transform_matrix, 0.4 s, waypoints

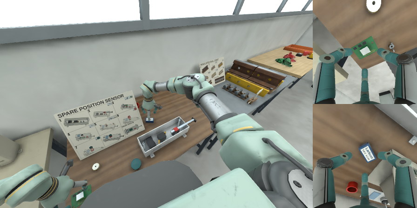R 604 -156 72, 0 0 -100, -17 99 0, 71, tips 0 -43 147, 38 22 146, -38 22 147. L 279 290 74, 0 0 -100, 17 -99 0, 68, tips 0 42 147, 36 -21 146, -36 -21 146. Base. Head -20 43. Camera 104 -27 670, 68 -25 -69, -34 -94 0
right matrix: -0.986 -0.169 -0.002 0.604 -0.169 0.986 -0.001 -0.156 0.002 0.000 -1.000 0.072; gripper: 0.071; thumb: 0.000 -0.043 0.147; index: 0.038 0.022 0.146; middle: -0.038 0.022 0.147
left matrix: 0.985 0.172 0.000 0.279 0.172 -0.985 -0.003 0.290 0.000 0.003 -1.000 0.074; gripper: 0.068; thumb: 0.000 0.042 0.147; index: 0.036 -0.021 0.146; middle: -0.036 -0.021 0.146
base: 0.000 0.000 0.000
head: -0.349 0.759

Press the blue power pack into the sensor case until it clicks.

right matrix: -0.990 -0.143 -0.003 0.604 -0.143 0.990 -0.001 -0.156 0.003 -0.001 -1.000 0.027; gripper: 0.058; thumb: 0.000 -0.037 0.146; index: 0.032 0.018 0.145; middle: -0.032 0.019 0.146
left matrix: 0.985 0.172 0.000 0.279 0.172 -0.985 -0.003 0.290 -0.001 0.003 -1.000 0.074; index: 0.037 -0.021 0.146
